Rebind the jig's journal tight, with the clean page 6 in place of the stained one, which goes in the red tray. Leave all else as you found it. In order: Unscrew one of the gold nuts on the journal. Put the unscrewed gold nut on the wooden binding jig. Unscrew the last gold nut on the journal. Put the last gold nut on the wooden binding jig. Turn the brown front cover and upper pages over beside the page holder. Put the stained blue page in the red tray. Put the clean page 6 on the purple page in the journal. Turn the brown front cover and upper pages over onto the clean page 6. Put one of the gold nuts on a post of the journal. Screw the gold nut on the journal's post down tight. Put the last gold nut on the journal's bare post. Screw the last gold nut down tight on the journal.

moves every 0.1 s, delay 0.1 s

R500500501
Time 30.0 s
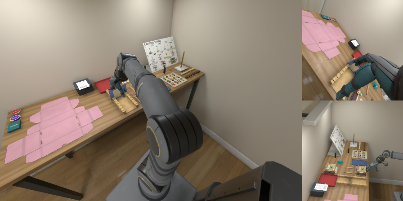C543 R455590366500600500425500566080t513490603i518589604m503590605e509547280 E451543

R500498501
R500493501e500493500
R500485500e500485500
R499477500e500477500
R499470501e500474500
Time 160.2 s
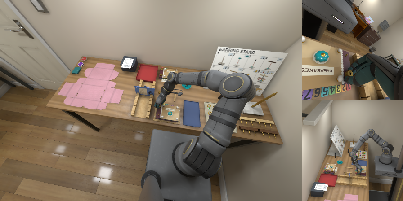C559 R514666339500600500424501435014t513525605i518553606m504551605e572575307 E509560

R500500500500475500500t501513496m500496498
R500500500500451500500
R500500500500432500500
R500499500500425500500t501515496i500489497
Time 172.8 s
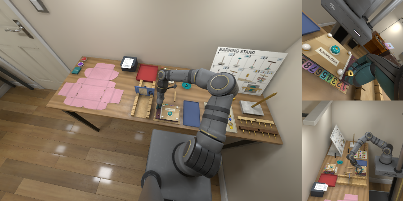C559 R514666339500600500480500402014t513525604i518552606m503551605e563582315 E509560

R500500500500424499500
R500500500500427500500
R500499500500448499500
R500499500500472500500
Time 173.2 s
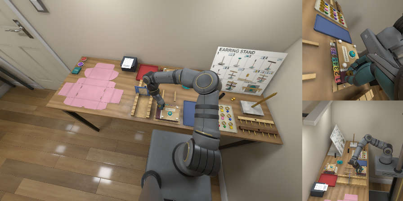C559 R514666339500600500564500423013t513525605i518552605m503551605e552582318 E509560

hold
Rt500511497i499492498m501497499
hold
hold
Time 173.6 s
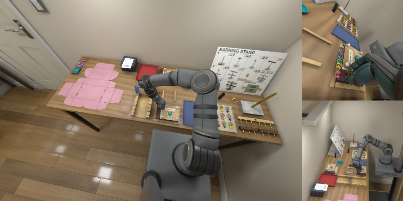C559 R514666339500600500580500441013t513525605i518552606m503551605e550580318 E509560

R501498500i499491497
R501496500
R501495500
R501495500
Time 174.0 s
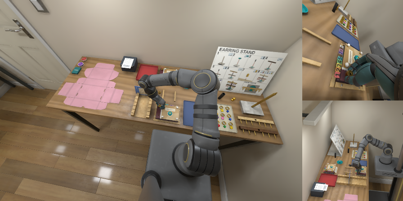C559 R514665339500600500580500441014t512525605i518552606m504551605e550580317 E509560

hold
hold
hold
R500493500500501500500
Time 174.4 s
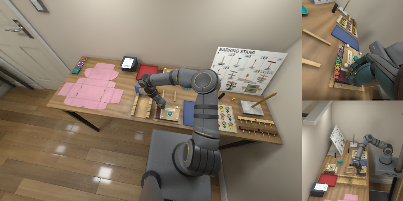C559 R514664339500600500580500440014t512525605i518552606m504551605e550579317 E509560

R500488501500504500500
R500488504500512500500
R501493508500521500500
R501498512500529500500e505512505
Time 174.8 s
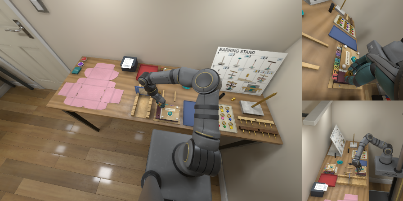C559 R514661340500600500576500435014t512525605i518552606m504551605e550578317 E509560

R501500514500534500500t502511496
R501501514500537500500
R501500514500538500500
R501500514500538500500
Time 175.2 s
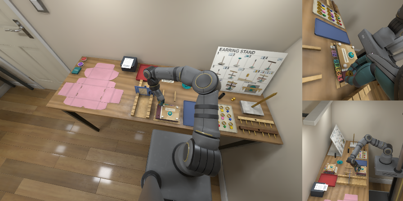C559 R514661345500600500539500408014t512525604i518552606m504551605e553583318 E509560

R501500515500538500500
R501501514500538500500
R501501515500538501500
R501500514500538501500
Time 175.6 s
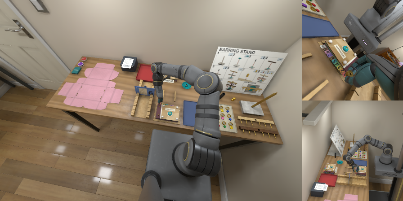C559 R514662350501600500495500400014t512525604i518552606m504551605e556585319 E509560

R501500515500538501500
R501500514500538500500t503511497
R500502514500537500500
R501507512500534500500
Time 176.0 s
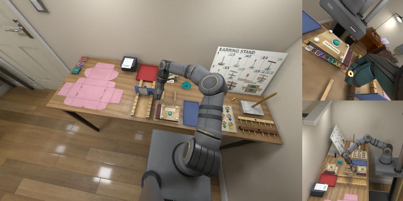C559 R514662354500600500456500410014t513525604i518552606m504551605e560586318 E509560

R501514511501529500500
R501520507501519500500
R500524503
R500524501
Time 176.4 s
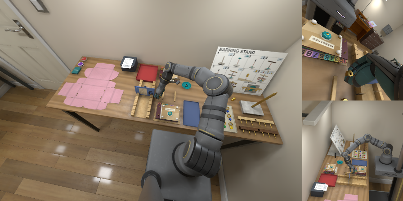C559 R514667358501600500430500428014t514525604i518552606m504551605e564586317 E509560

R500520500
R500513500
Rt500511497
hold
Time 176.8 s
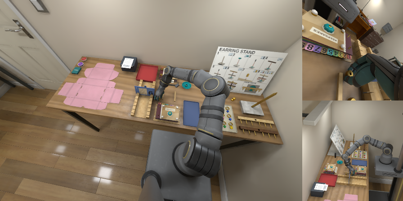C559 R514673358501600500430500429014t514525604i518552606m504551605e564590318 E509560

Rt501512497m500497498
Rt502514497i499491497m500496498
Rt501511498i499493498m500497499
Rt500504499i500498499m500499500
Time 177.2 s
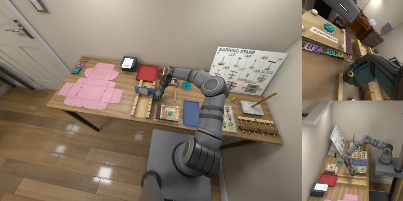C559 R514673358500600500430501429014t513525605i518552605m503551605e564590318 E509560

R501501500t500499499i500501500m500501500
Rt500499499i500501500m500501500
Rt500498500i500502500m500502500
Rt500498500i500503500m500503500
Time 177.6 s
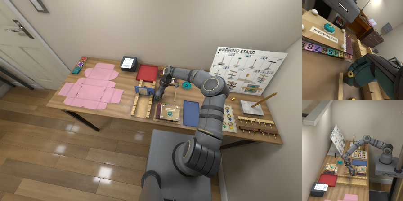C559 R514673358500600500430501429017t513522604i518552605m503552605e564590318 E509560

Rt500495500i500509500m500508500
Rt500490500i500514500m500510500
Rt500489500i500514500m500509500
Rt500491500i499512500m500507500
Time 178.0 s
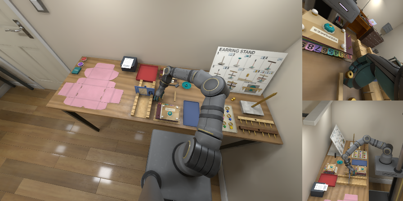C559 R514673358500600500430501429031t512516604i518560605m503560605e564590318 E509560

Rt500497500m500505500
Rt501499500
Ri500502500
R501498500i500500501m500501501
R501495499i500499501
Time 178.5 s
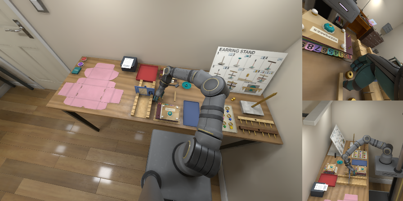C559 R514673358500600500430501429041t512513604i517569605m503565605e564590318 E509560

R501490499i500497501m500500501
R501485499t501500501i501495500m500498500
R501487500
Rt500503500
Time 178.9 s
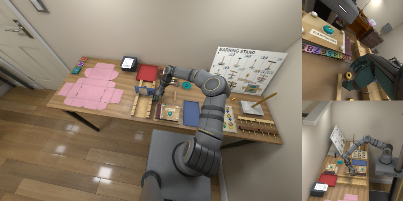C559 R514671357501600500430501429040t513512604i517566606m503565606e564589317 E509560

Ri500499500
Rm500499500
hold
R500498500t500497500i500503500m500503500
R500491500t500496500i500504500m500504500
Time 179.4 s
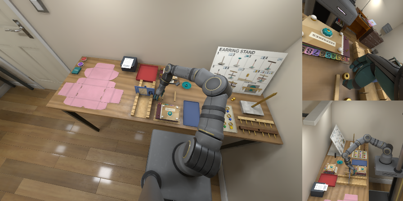C559 R514669358501600500430501429036t513515604i518564606m503564605e564588317 E509560

R500484500500502500500
R502482498501511498500
R504485496502521496500e514478485
R505491494503530494500
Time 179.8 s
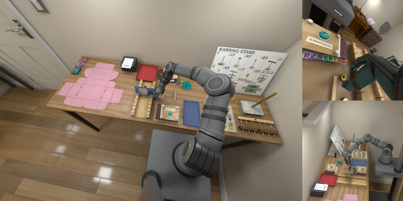C559 R514664357503600501423503436043t513512604i518567606m503567605e566583314 E509560

R506494493504536493500
R505496493503538492500
R506497493503540491500
R506497494502539491500
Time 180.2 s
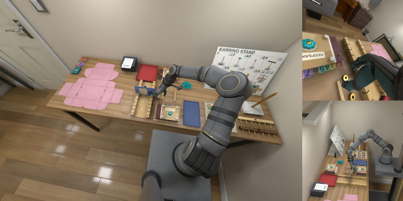C559 R516662355513599502404513475043t513511604i518567606m503567605e569572307 E509560

R506497494501540491500
R506497494500539491500
R505497494499540491500
R506497495498539491500
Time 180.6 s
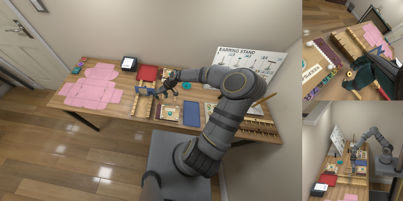C559 R518662353522597495404523515043t513511604i518567606m503567605e565563301 E509560

R506497495496540492500
R507497496495539492500
R506497496495539493500
R507497496494539493500
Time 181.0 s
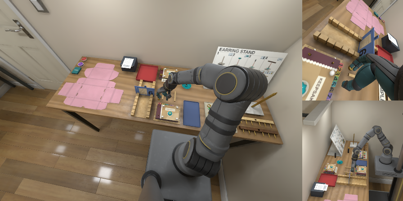C559 R521661350526594477427534559043t513511604i518567606m503567605e552554295 E509560

R507497496493540494500
R508497495492540495500
R508498495492540495500
R509497495491540496500
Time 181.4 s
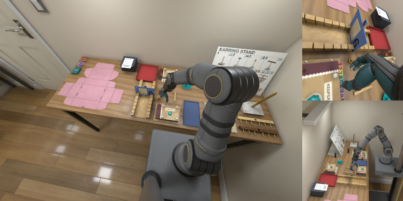C559 R522660349518590461458543580043t513511604i518567606m503567605e546552293 E509560

R509498495491539497500
R509498495491538498500
R508501495492535499500
R506511495493525499500
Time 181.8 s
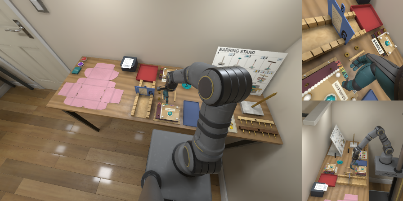C559 R525659346500585447499553585043t513511604i518567606m503567605e541552293 E509560

R504520495495514500500
R502522496
R501516498
R500509499
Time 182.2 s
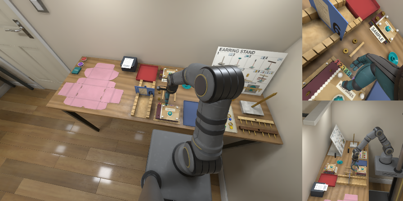C559 R525665345490582444514557581043t513511604i518567606m503567605e540554296 E509560

hold
hold
hold
R500501499
R500504498
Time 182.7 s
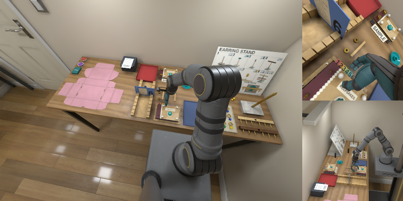C559 R525666345491582444514557581043t513511604i518567606m503567605e540555297 E509560

R500507497
R500508497
R500506496
R500503496
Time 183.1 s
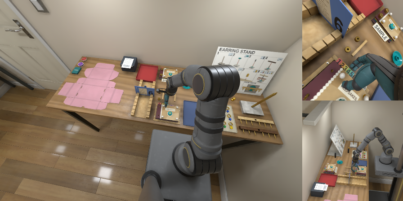C559 R525669343491582444514557581043t513511604i518567606m503567605e540556298 E509560

R500501496
R500499497499500500500
R501498499497500500500
R501496500494500501500
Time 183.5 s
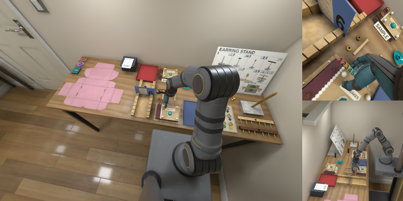C559 R525669342491582443514558581043t513511604i518567606m503567605e540555298 E509560

R501494501489500502500
R501493502485500503500
R501493502482500503500
R501493501481500503500
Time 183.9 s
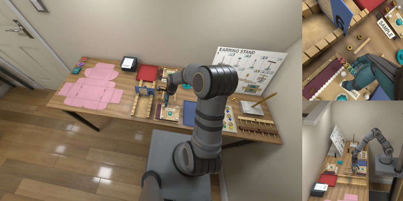C559 R525667342489572431512570571044t513511604i518567606m503569606e541559302 E509560

R500493500481500503500
R501493499482499503500m500498499
R500494499483497502500
R500496498484494501500
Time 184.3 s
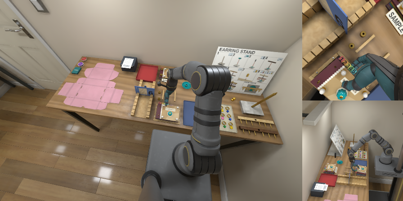C559 R525664342487555417509584554044t513511604i518568606m503568605e543565308 E509560

R500497497485492500500
R500498497485490500500m500498500
R500499497486489499500
R499500497487489499500
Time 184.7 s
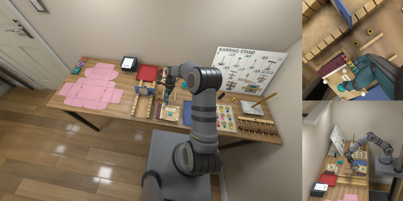C559 R525663341495541409504591541044t513511604i518568606m503569605e542570312 E509560

R499501496489490498500m500497500
R500500496490492498500
R500500497
hold
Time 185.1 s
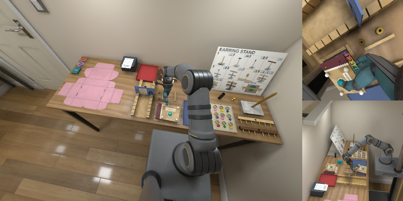C559 R525663339507529404502596529044t513511604i518568606m503568605e540576316 E509560

R501500499499499500500
hold
Ri499499499
hold
